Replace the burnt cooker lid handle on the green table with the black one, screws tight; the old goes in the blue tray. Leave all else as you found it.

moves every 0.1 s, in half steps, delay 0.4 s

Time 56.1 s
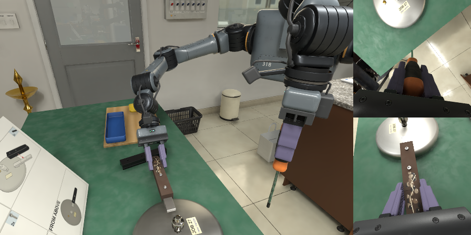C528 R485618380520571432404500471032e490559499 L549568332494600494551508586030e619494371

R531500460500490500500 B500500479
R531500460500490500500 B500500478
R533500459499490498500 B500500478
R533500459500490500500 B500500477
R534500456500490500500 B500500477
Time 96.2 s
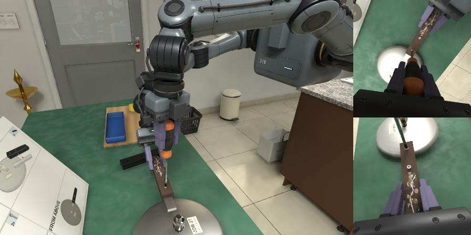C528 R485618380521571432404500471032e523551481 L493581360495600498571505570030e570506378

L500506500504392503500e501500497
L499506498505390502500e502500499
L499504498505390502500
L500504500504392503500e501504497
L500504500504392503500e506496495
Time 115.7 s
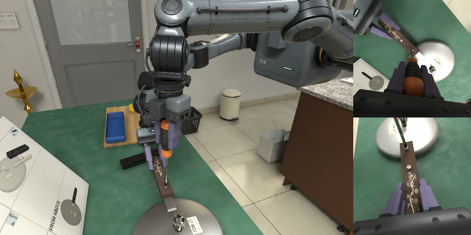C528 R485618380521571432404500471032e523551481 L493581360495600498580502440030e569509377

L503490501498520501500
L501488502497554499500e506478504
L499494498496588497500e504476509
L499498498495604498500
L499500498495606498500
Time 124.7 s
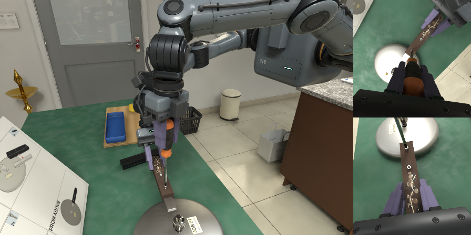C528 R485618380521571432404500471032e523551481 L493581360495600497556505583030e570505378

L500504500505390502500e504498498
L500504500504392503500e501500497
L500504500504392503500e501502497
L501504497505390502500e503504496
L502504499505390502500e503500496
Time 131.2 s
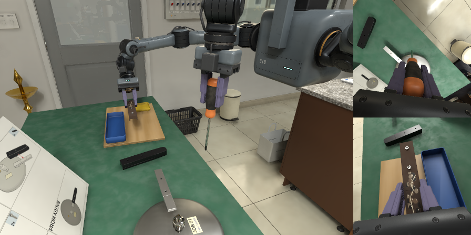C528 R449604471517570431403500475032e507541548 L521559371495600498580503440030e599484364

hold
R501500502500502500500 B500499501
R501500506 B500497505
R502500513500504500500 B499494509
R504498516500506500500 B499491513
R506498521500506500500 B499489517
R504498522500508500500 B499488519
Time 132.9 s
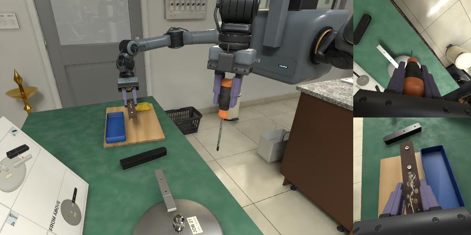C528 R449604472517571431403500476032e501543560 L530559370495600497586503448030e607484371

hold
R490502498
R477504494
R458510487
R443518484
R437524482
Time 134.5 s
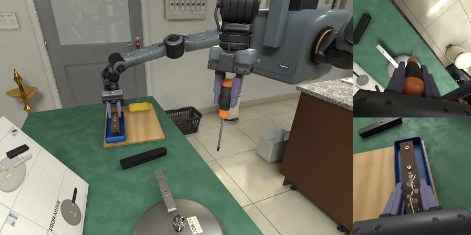C528 R431620467518571431403500476032e499550524 L530559370495600497586503448030e607484371

hold
hold
hold
hold
hold
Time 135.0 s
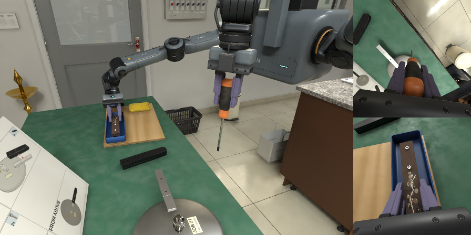C528 R431623467517571431403500476042e499551523 L530559370495600497586503448030e607484371

hold
R500492500
R501482497
R502466490500506500500
R504458482500512500478e487464551
R512458465502520499500e492472582
R517462449502530499500
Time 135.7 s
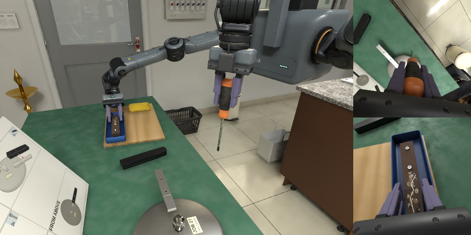C528 R431622467517570431403500476040e499550524 L530559370495600497586503448030e607484371

R518476437500538500500
R518492433499544503500
R515502445498536501500
R511506463498524501500
R504506480500512500500
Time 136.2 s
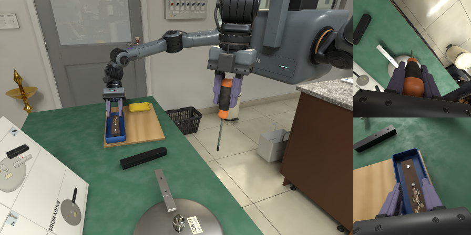C528 R433611457504571430400501495033e498547543 L530559370495600498586503448030e607484371

hold
hold
hold
hold
hold
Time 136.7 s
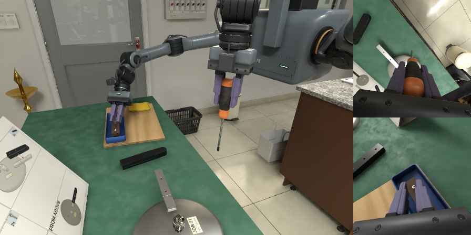C528 R436612446487571431402500519018e499551547 L530559370495600497586503448030e607484371

R500502500
hold
R502502499
hold
R500500500
hold
R500500496 B500502498
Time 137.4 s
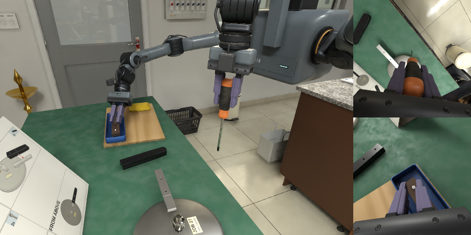C528 R436612447487571431402500519018e499551547 L530559370495600497586503448030e607484371

R499500489500498500500 B500504493
R503500483500494500500 B501507489
R501500479500494500500 B501510485
R501498475500494500500 B502512482
R503500474500492500500 B502512481
R501500475500492500500 B501512482
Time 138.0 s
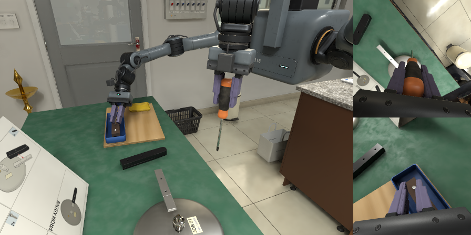C528 R436612447487571431402500519018e500551545 L529559370495600497585503447030e606484369

R501500479500494500500 B501510484
R501500484500496500500 B501508488
R499498489 B501506492
R499498494500498500500 B500503496
hold
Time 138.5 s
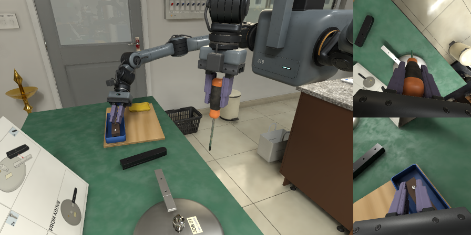C528 R436612446487571431402500519018e506550539 L523559371495600498581503441030e600484365

hold
hold
hold
hold
hold
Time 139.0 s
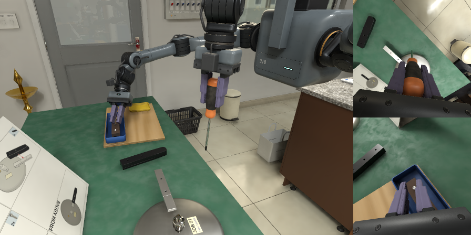C528 R437612446487571431402500519018e507550537 L522559371495600498580503440030e599484364

R498504496
R498508492
R498514487
R496518487
R496520487
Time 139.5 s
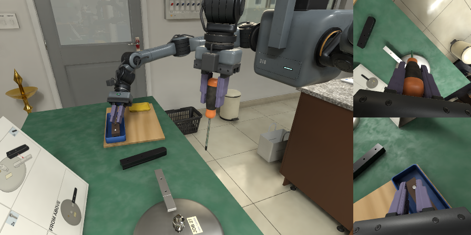C528 R436613446487571431402500519018e507550537 L522559371495600498580503440030e599484364

R497518490
R498514496
R499508498
hold
hold
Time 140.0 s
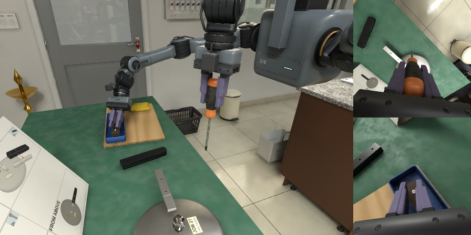C528 R436617443487571431402501519018e507552531 L522559371495600498580503440030e599484364

R500500500500500500481
hold
hold
hold
hold
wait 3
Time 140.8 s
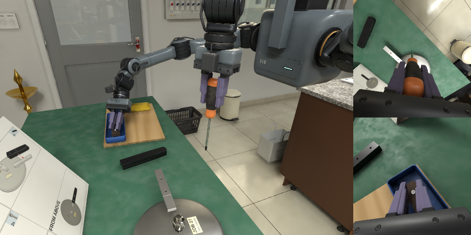C528 R435618443487571431402500519014e507552531 L522559371495600498580503440030e599484364

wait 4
R500494500
R500488500
R498478501
R499468498
R507464487
R519468475500502500500
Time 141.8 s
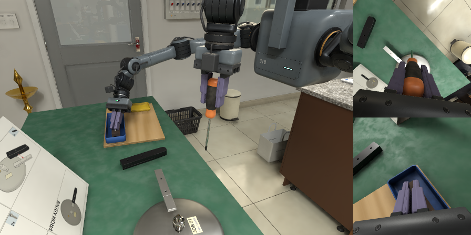C528 R435617443487571431402500519007e507552531 L522559371495600498580503440030e599484364

R535480454500504500500
R549492433500504500500
R560500414498506501500
R564508408498506501500
R564512412500504500500
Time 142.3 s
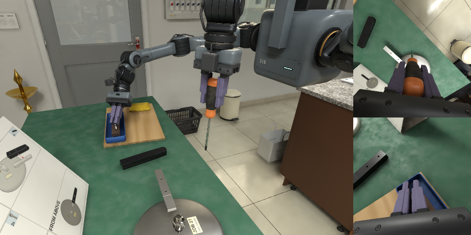C528 R439609437486571431402500521007e507549533 L522559371495600498580503440030e599484363

R555514423500504500500
R542516441500504500500
R528514462
R513508482500502500500
hold
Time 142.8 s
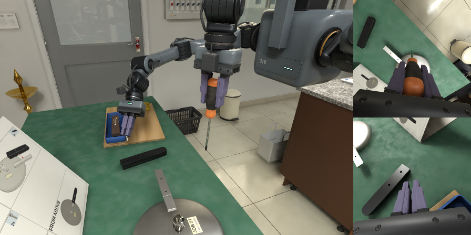C528 R456611413482571432403500525007e508554524 L522559371495600498580503440030e599484364

hold
hold
R496500493
R495502485
R493504472
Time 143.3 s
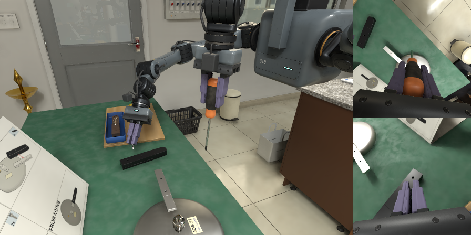C528 R460613408481571432404500527007e508555521 L522559371495600498580503440030e599484364

R491506464
R490508462
R489510465
R493508477
R496506487
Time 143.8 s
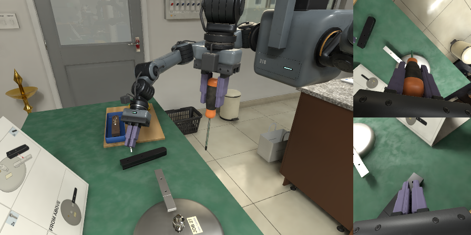C528 R458614403482571432404500526007e509555513 L522559371495600498580503440030e599484364

R497504495
hold
hold
hold
R498504501
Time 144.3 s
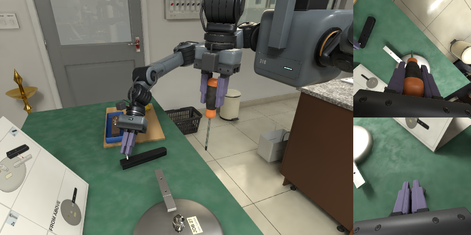C528 R456616397481571432404500526007e512554505 L522559371495600498580503440030e599484364

R500508500
R500510500
R501510502
R501510502
R500510500
R499512498
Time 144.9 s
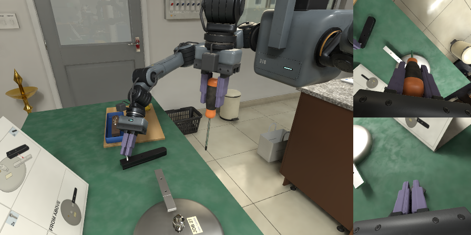C528 R456618397481571432404500527007e512555504 L522559371495600498580503440030e599484364

R500512500
R500508500
R500506500
hold
hold
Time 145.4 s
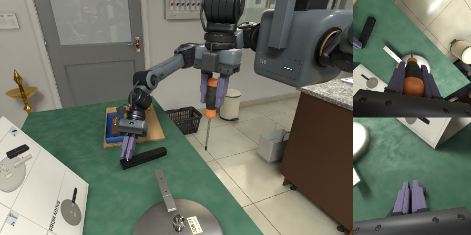C528 R456621397481571432404500527007e512557504 L522559371495600498580503440030e599484364

hold
R500498500498500501511
hold
hold
hold
hold
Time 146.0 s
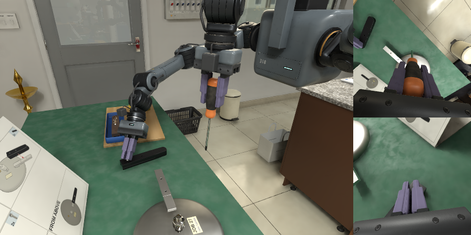C528 R456622397481571432404500527007e513557504 L522559371495600498580503440030e599484364

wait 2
R498494501
R497484504
R493472517
R488466535
R478462558
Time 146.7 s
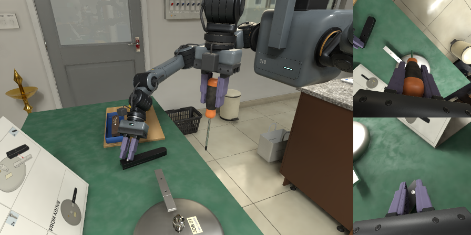C528 R456621397481570431404500527018e512557504 L522559371495600498580503440030e599484364

R470464578
R461474593
R461486602502498499500
R461492605
R459498606
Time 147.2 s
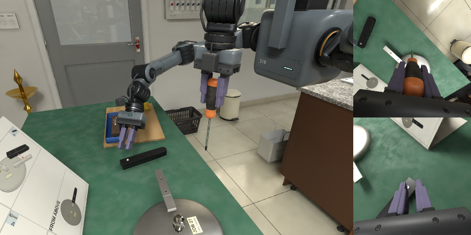C528 R452613407481570431404500527018e508553518 L522559371495600498580503440030e599484363

R458502604
R460506603
R462508595
R468512583
R478510558
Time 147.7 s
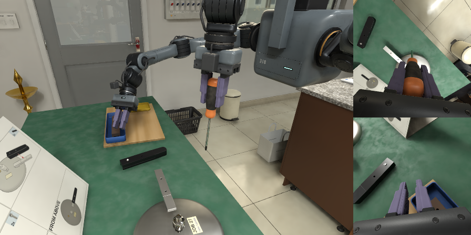C528 R442610436481571432403500526018e507551538 L522559371495600498580503440030e599484363

R487506536
R492502515
R497500504
hold
hold
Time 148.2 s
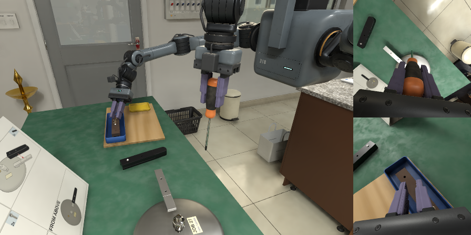C528 R433612458482571432403500526018e508550547 L522559371495600498580503440030e599484363

R500504496
R498508492
R498514487
R497518486
R498522487
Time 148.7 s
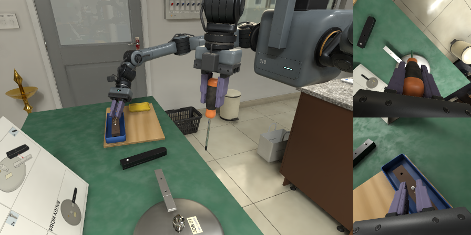C528 R433612459482571432403500526018e508550547 L522559371495600498580503440030e599484364

R499520489
R500514496
R501508497
R500504500
hold
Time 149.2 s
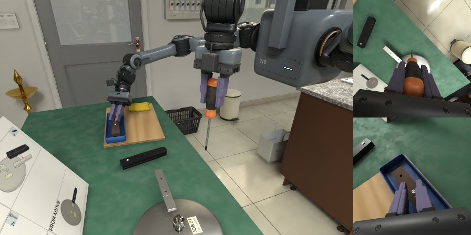C528 R432617456482571432403500526018e508552542 L522559371495600498580503440030e599484364

R500500500500500500481
hold
hold
hold
hold
hold
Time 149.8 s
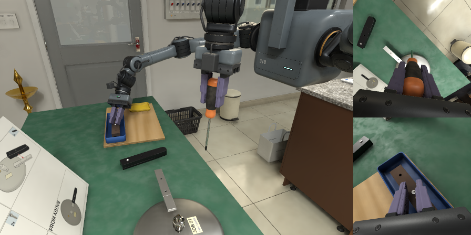C528 R432618455482571432403500526018e508553542 L522559371495600498580503440030e599484364

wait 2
R500496500
R500490500
R498478501
R501468497
R509466491
R521468479
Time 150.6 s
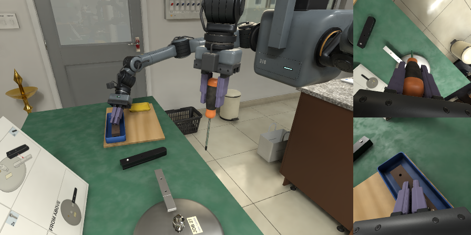C528 R432618455482571432403500526007e508552542 L522559371495600498580503440030e599484364

R538476461
R555488441
R569500428
R576504420
R578506419500498500500
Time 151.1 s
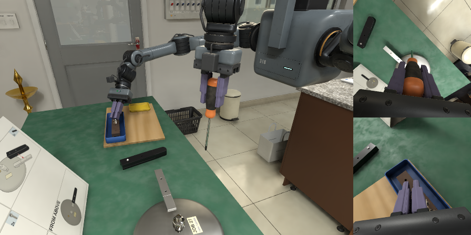C528 R436609452481571432403500526007e508549545 L522559371495600498580503440030e599484364

R579508420
R575510422
R569514428
R555516444498498501500
R538514461
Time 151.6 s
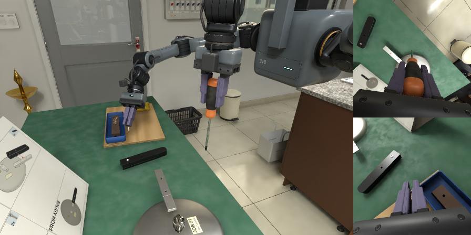C528 R455610431482571432403500525007e508553540 L522559371495600498580503440030e599484364

R521508480
R506502495
R499500498
hold
R500500500
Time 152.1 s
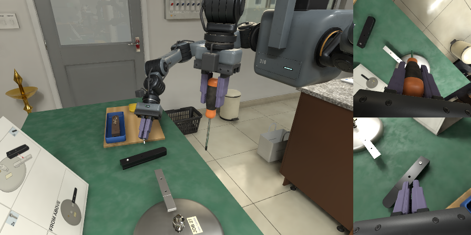C528 R471613415482570431403500524007e508557533 L522559371495600498580503440030e599484364

hold
R500500500
R498500492
R496502484
R493504472502500499500
R490506462
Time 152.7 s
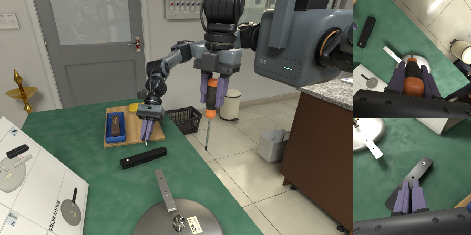C528 R471614414482570431403500524007e508557533 L522559371495600498580503440030e599484364

R491508460
R492510466500502500500
R494508479
R496506488
hold
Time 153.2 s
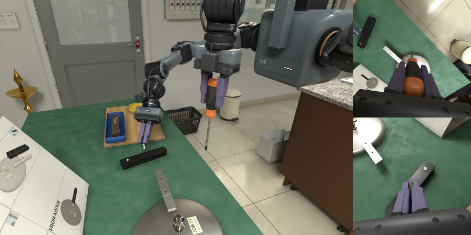C528 R469615407483571432403500524007e508557523 L522559371495600498580503440030e599484364

hold
hold
R500502500
R500506500499498498500
R502510499
